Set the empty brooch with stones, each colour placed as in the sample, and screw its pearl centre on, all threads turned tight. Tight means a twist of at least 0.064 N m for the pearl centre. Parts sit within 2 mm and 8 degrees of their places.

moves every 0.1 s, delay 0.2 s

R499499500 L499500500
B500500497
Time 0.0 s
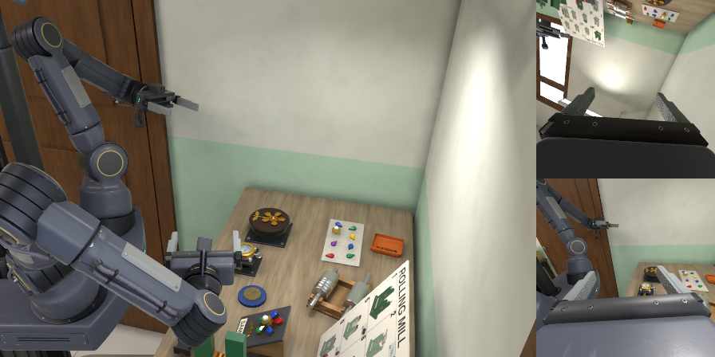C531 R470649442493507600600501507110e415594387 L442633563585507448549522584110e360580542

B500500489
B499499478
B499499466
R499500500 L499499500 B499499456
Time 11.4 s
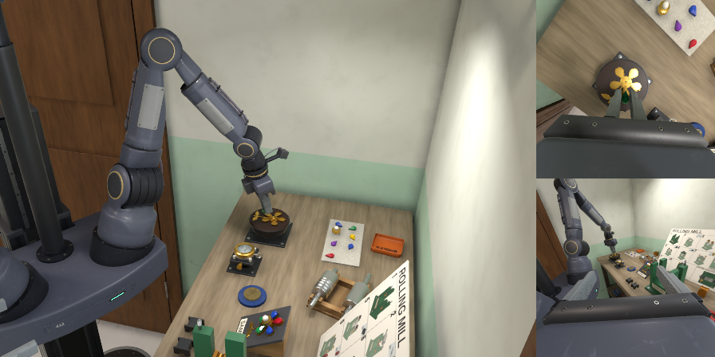C531 R402649383569507572572501430110e325594388 L502696532523597509537500407015e438580527

L500506501
L501512501
L501515501
L500514501
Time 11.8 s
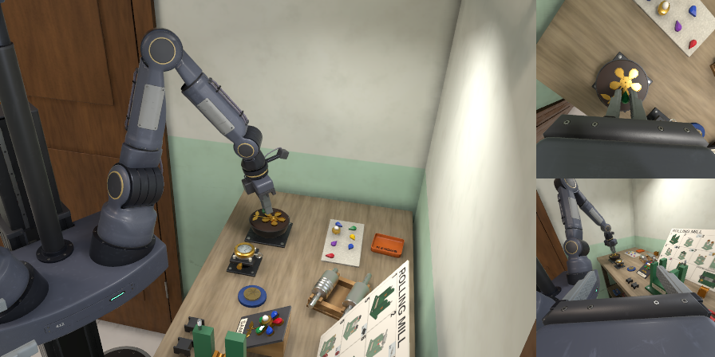C531 R402649384569507572572501430110e325594388 L502698532523597509537500407015e442580523

L500511501
L500507501
L499503501500500500500
hold
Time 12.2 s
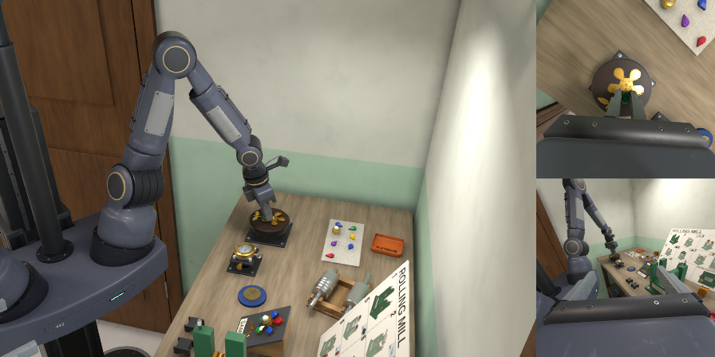C531 R402649383569507572572501430110e325594388 L502703532523597509537500407015e448581518

hold
L499501501500500500510
L499501501500500500509
hold
hold
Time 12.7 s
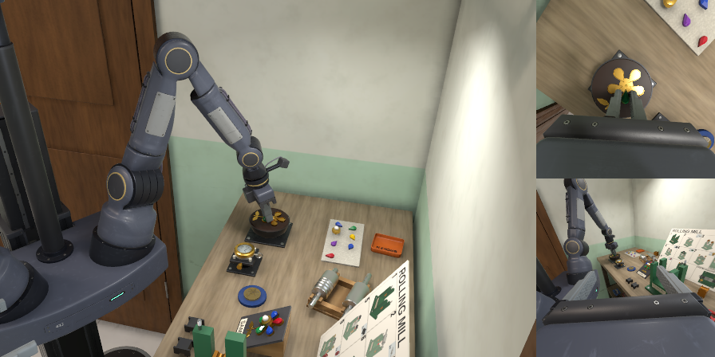C531 R402649383569507572572501430110e325594388 L502704532523597509537500407015e448581518

L500500501
L501494500
L504487498
L515482492500503497500
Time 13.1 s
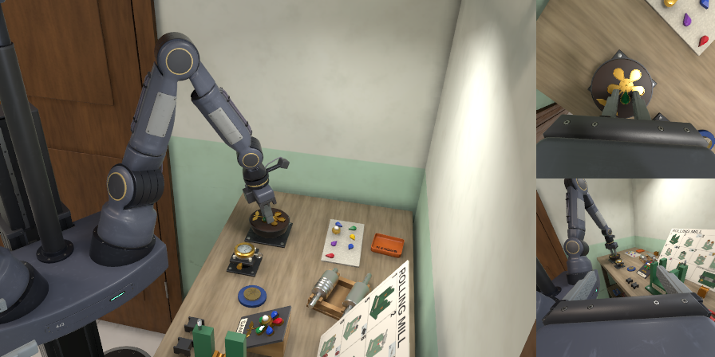C531 R403649383569507572572501430110e325594388 L503703532523597509537500407024e447581518

L528481484501506493500
L542487477503510488500
L550494472504513485500
L555498470503515486500
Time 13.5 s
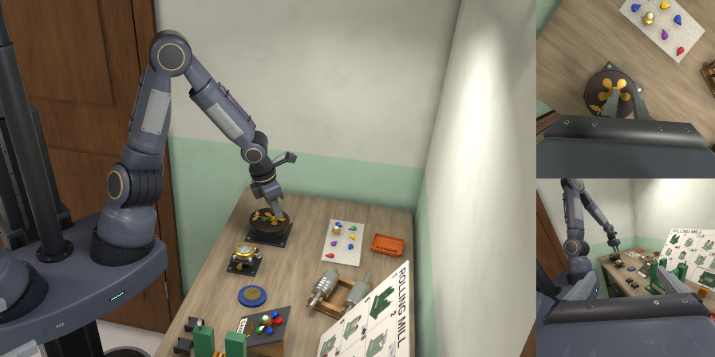C531 R402649384569507572572501430110e325594388 L516696525535593509527499404024e446580518

L554500471503516490500
L552504472502515494500
L548509473500514498500
L539520479500512500500
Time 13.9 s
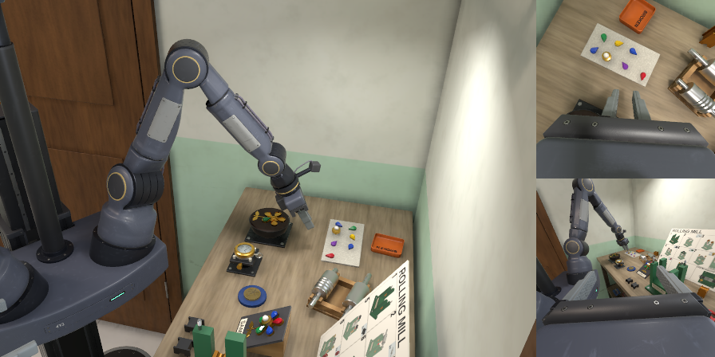C531 R402649383569507572572501430110e325594388 L536697513547588504508500400024e458585511

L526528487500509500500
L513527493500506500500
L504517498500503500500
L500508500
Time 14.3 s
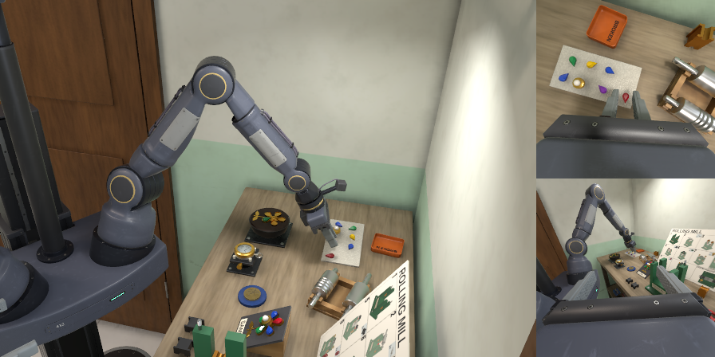C531 R403649383569507572572501430110e325594388 L548707506547588497494500400024e472594511

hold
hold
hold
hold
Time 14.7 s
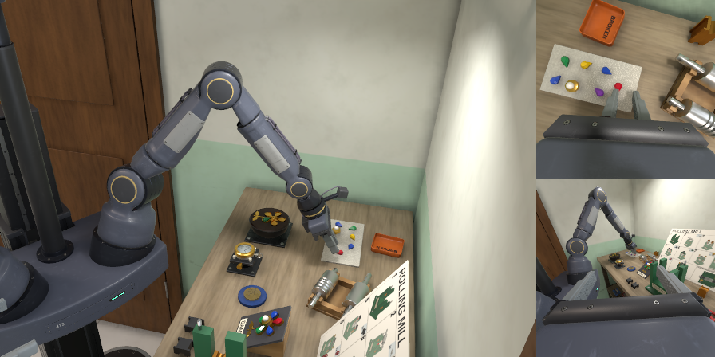C531 R402649384569507572572501430110e325594388 L549709506547588497493500400024e473595511

L502496502
L505494504499501499500
L511495507499502499500
L515499510
L513502508500501500500
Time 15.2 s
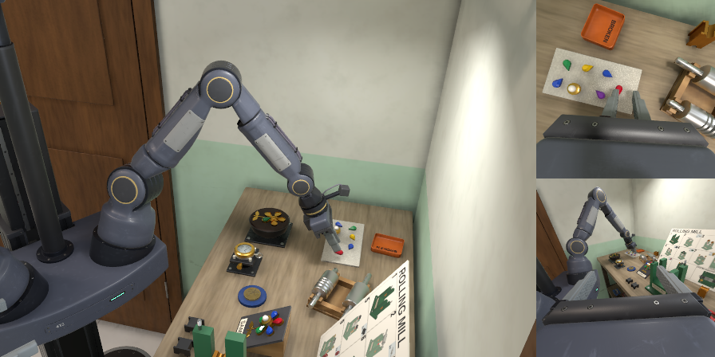C531 R402649383569507572572501430110e325594388 L551708508548588496492500400024e473596514

L508504505
hold
hold
L499499500
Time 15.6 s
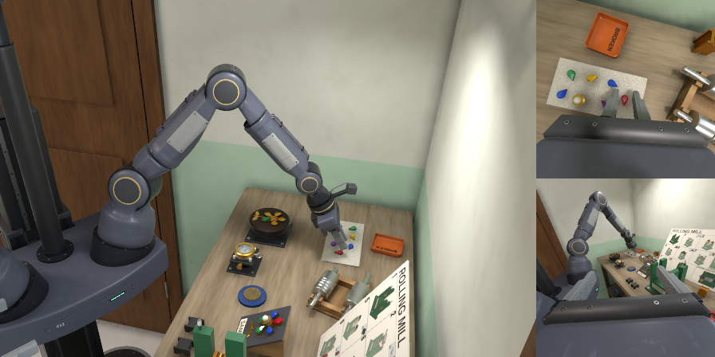C531 R403649384569507572572501430110e325594388 L555709510547588495491500400024e476598516

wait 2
L499502500
L499506500
L499511500
L499512501500499500500
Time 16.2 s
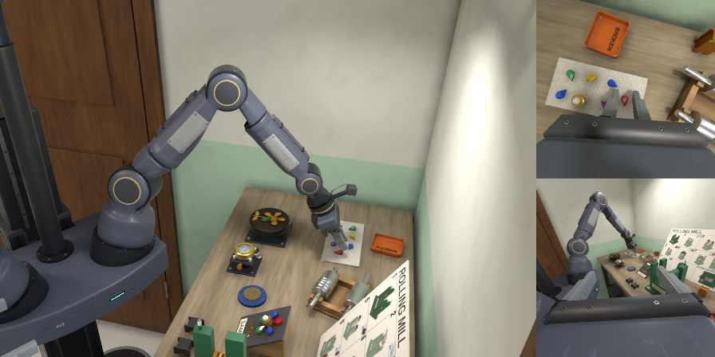C531 R402649384569507572572501430110e325594388 L555710510547588495491500400024e477599516

L499510501
L499506501
hold
hold
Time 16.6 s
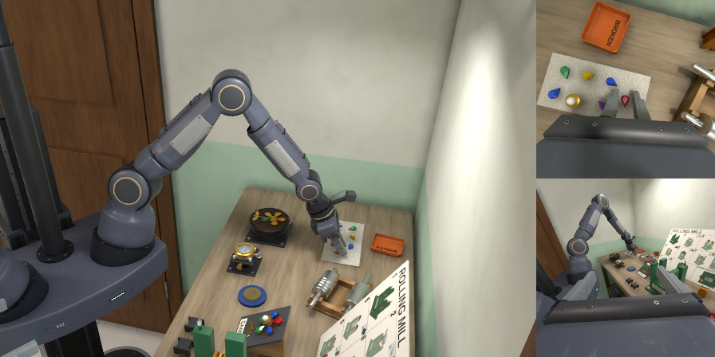C531 R402649384569507572572501430110e325594388 L555715510547588496492500400024e479601515

hold
L499499500500500500488
hold
hold
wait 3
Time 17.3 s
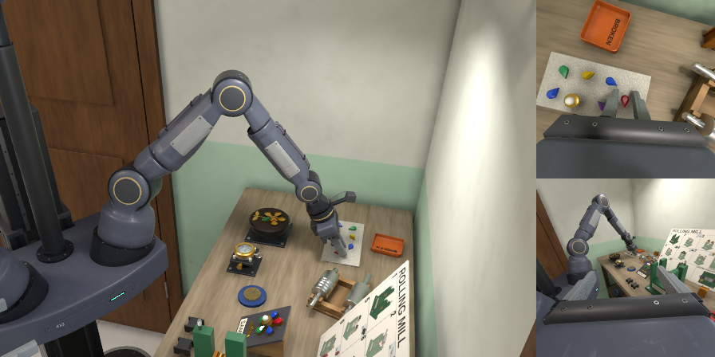C531 R402649384569507572572501430110e325594388 L555715510547588496492500400016e479601515

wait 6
L499493500
L498485500
L496472502500501499500
L491463505500502500500
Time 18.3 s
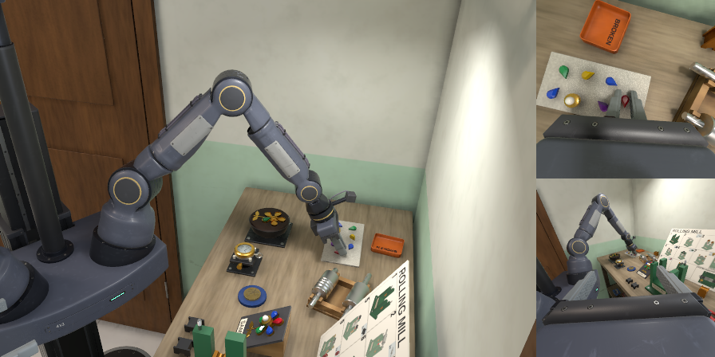C531 R403649384569507572572501430110e325594388 L555713510547588496492500400015e478600515

L479461512500503500500
L467467518500505500500
L457480523500505500500
L453492525500505500500
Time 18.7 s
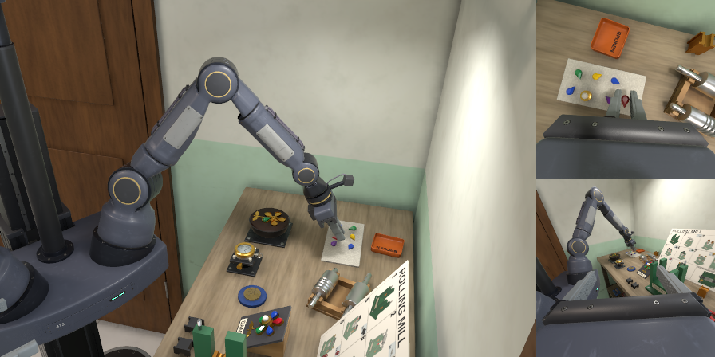C531 R403649384569507572572501430110e325594388 L549699513547588494488500401015e465590521

L452498526500505500500
L452499526500505500500
L455500524500505500500
L460501522500504500500
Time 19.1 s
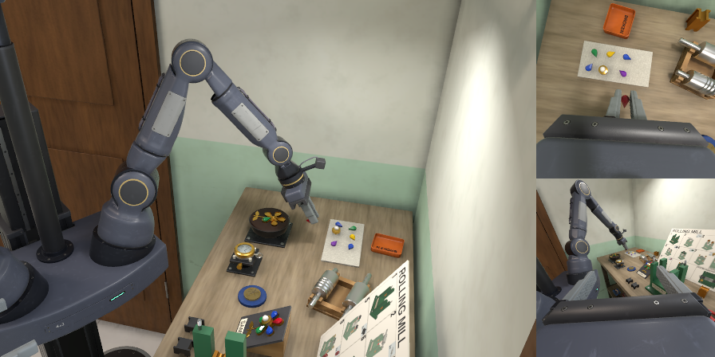C531 R402649384569507572572501430110e325594388 L530696523547588491481500402015e450584528

L470502517
L482502511
L492502506
hold
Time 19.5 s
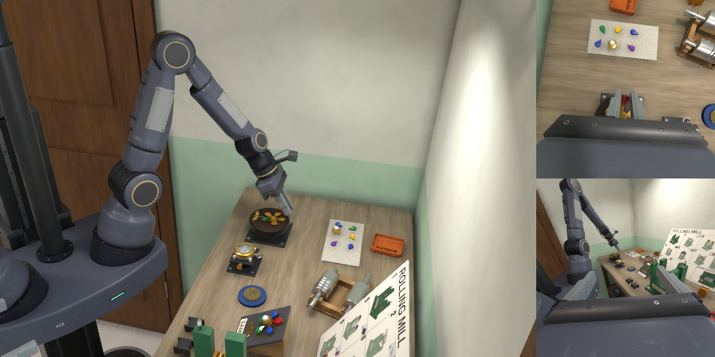C531 R402649383569507572572501430110e325594388 L516696531547588489477500403015e443581528

hold
hold
hold
hold
hold
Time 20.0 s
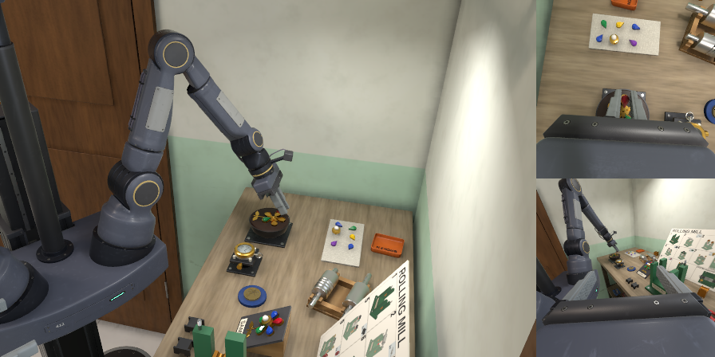C531 R402649383569507572572501430110e325594388 L515697532547588489477500403015e443581528

L499500501
hold
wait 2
L499505501500501500500
L499510501
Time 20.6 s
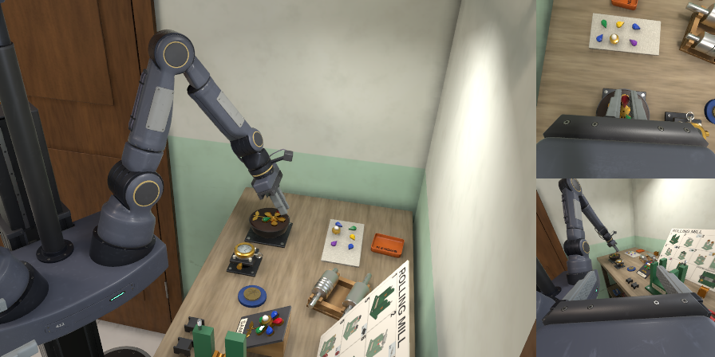C531 R402649383569507572572501430110e325594388 L514697532547588489477500403015e443582528

L499512501
L499511501
L499508500
L499506500
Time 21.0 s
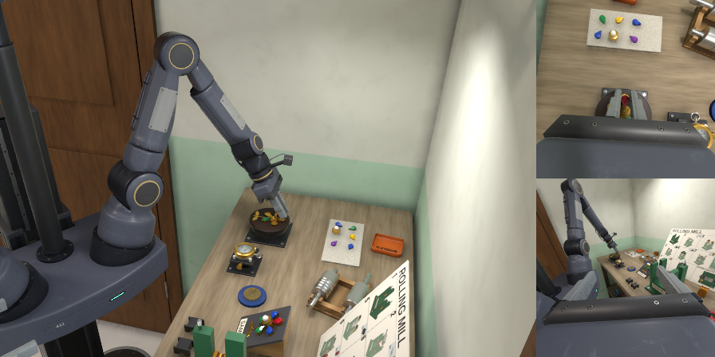C531 R402649384569507572572501430110e325594388 L514701532547588488476500403015e447584531

hold
L499501501
hold
hold
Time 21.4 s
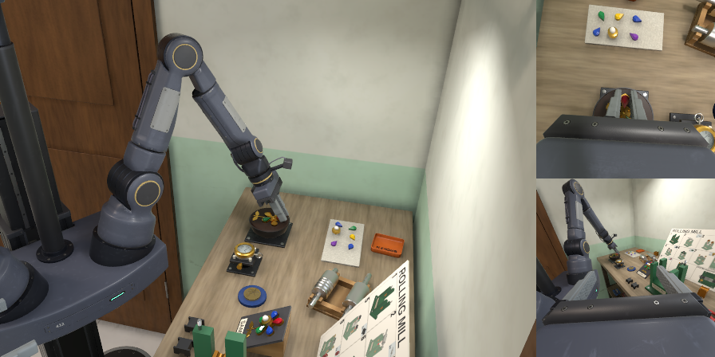C531 R402649383569507572572501430110e325594388 L514703532547588488476500403015e448584532

L500501501500500500509
hold
hold
hold
L500498501
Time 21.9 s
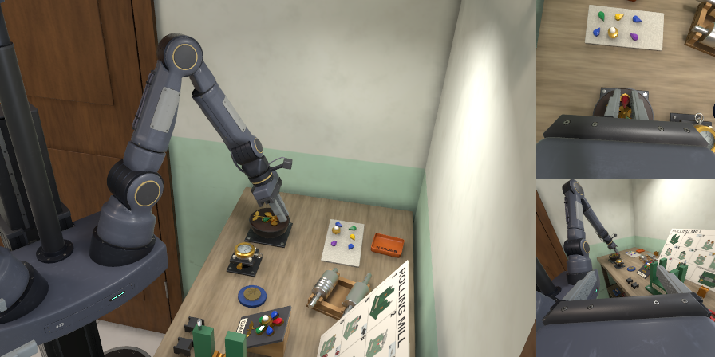C531 R402649383569507572572501430110e325594388 L514703532547588488476500403024e448585532

L501494501
L504489501
L515484504503502500500
L527483508507505500500
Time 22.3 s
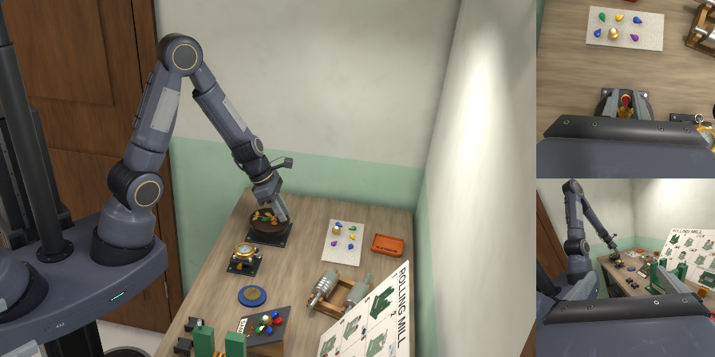C531 R402649384569507572572501430110e325594388 L515701532547588488476500403024e447584531

L536488510511508500500
L539494510513510500500
L543498511513512500500
L542500511509514501500
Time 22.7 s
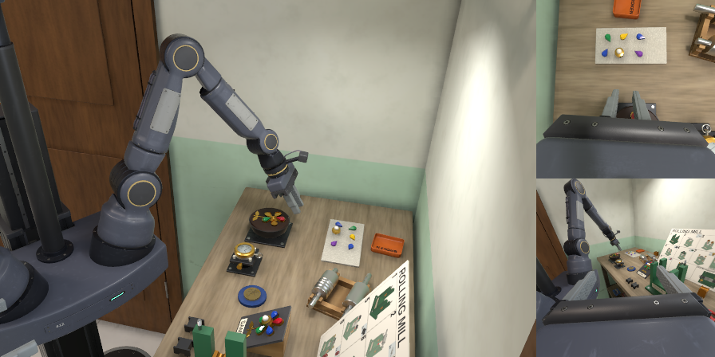C531 R402649383569507572572501430110e325594388 L529696535546589496466513407024e452585529

L540501511502515503500
L537502511495516503500
L532506510490515502500
L528512508489514502500
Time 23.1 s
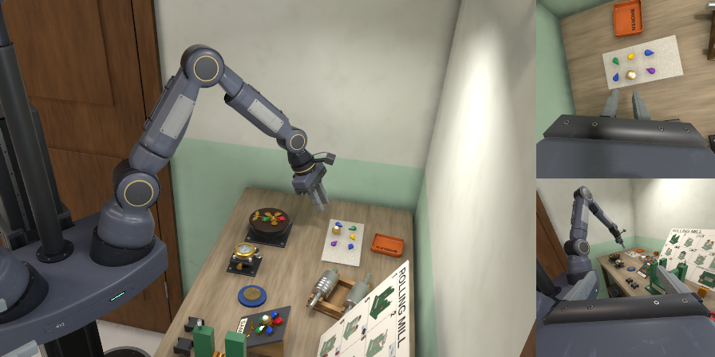C531 R402649383569507572572501430110e325594388 L546697539541591491447516417024e463593534

L522520506489513501500
L515524504490511501500
L508522503493507500500
L503515501
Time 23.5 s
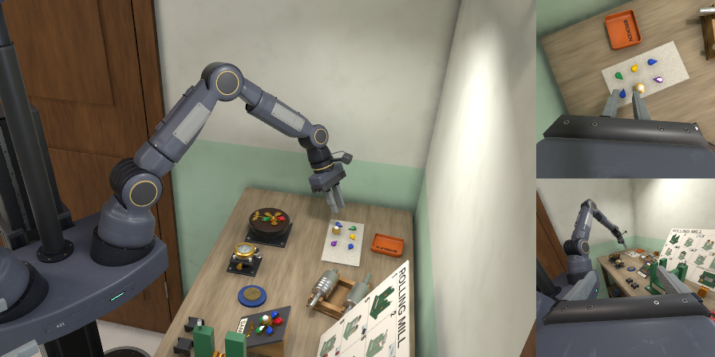C531 R403649384569507572572501430110e325594388 L556705542535589470432502427024e473608545

L499506500499501499500
L498501500
hold
L499499500
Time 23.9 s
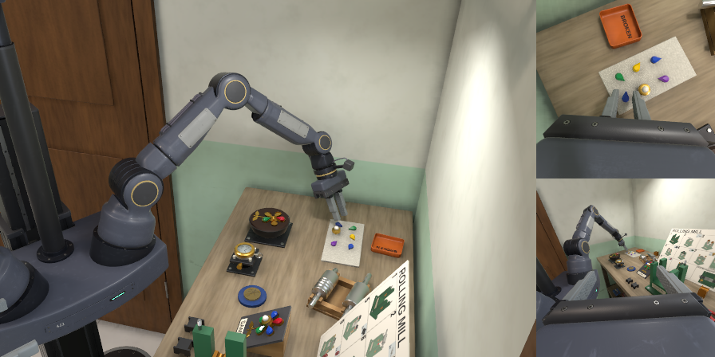C531 R403649384569507572572501430110e325594388 L557709542534588466429500429024e475612547

hold
hold
hold
L499498500
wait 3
L498502500
L498506500
L498510500
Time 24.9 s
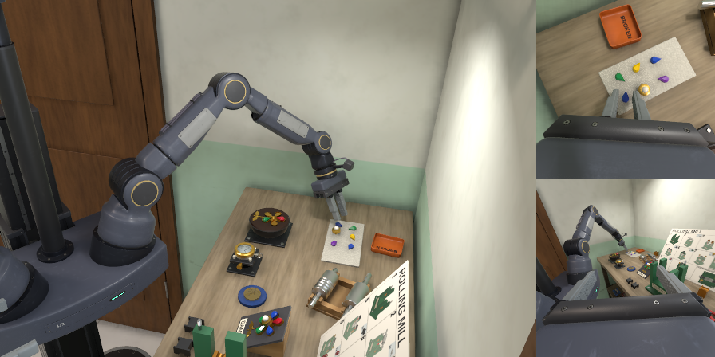C531 R403649384569507572572501430110e325594388 L557709542534588466429500429024e475612547

L498512500
L498510500
L499506500
hold
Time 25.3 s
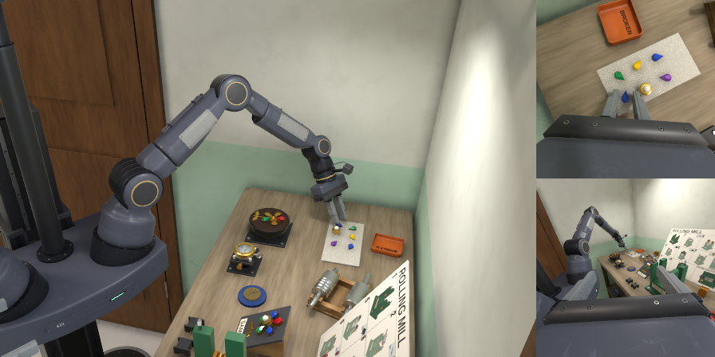C531 R403649384569507572572501430110e325594388 L557714542534588466429500429024e476615548

hold
L499499500500500500488
hold
hold
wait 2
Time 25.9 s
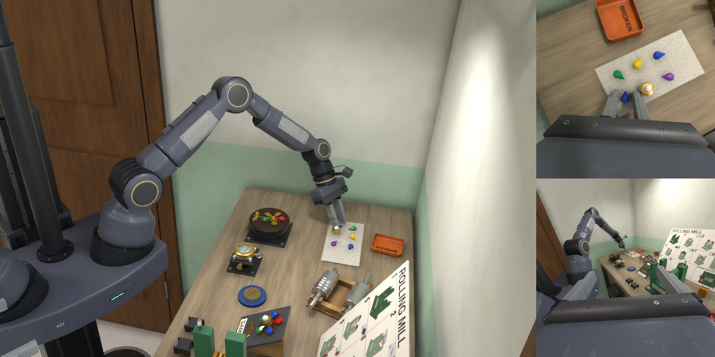C531 R403649384569507572572501430110e325594388 L557715542534588466429500429024e476615548

hold
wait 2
L499493500
L499486500500499500500
L498480500501495501500
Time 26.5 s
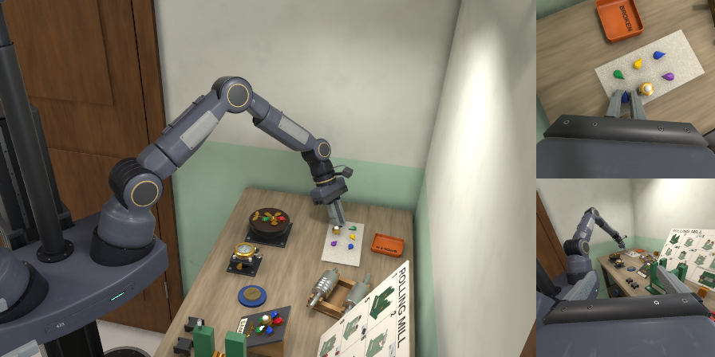C531 R403649384569507572572501430110e325594388 L557715542534588466429500429015e476615548

L497478500501489503500
L496478499500485503500
L494479499500482502500
L491481499500481501500
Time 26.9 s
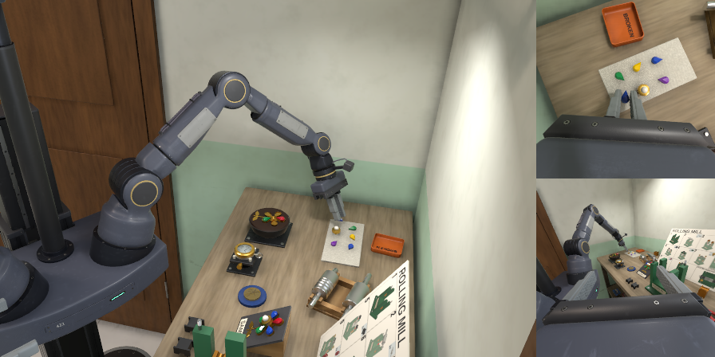C531 R403649384569507572572501430110e325594388 L556707541535589470437499422015e474608544

L490483498500481501500
L488486498500481500500
L487489497500481500500
L486491497500481499500
